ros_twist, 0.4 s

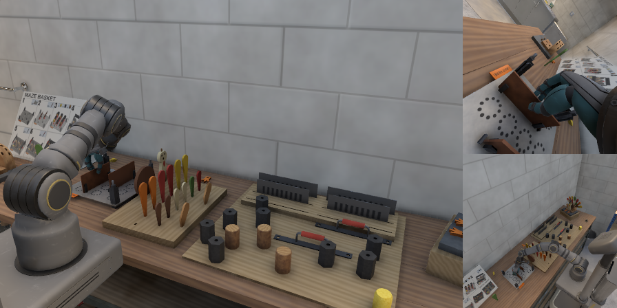R 528 320 80, 2 8 -100, -5 100 8, 13, tips 13 27 105, 18 53 105, 4 52 106. Base. Camera -413 -654 657, 84 38 -38, 42 -91 1

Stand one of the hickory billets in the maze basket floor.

twist: {linear: {x: 0.000, y: -0.003, z: 0.043}, angular: {x: 0.00, y: 0.00, z: -0.01}}
gripper: {position: 0.016}
thumb: {thumb_x: -0.003, thumb_y: -0.002, thumb_z: 0.000}
index: {index_x: 0.000, index_y: 0.004, index_z: 0.000}
middle: {middle_x: -0.003, middle_y: 0.004, middle_z: -0.002}
cmd_vel: {linear: {x: 0.000, y: 0.000}, angular: {z: 0.000}}
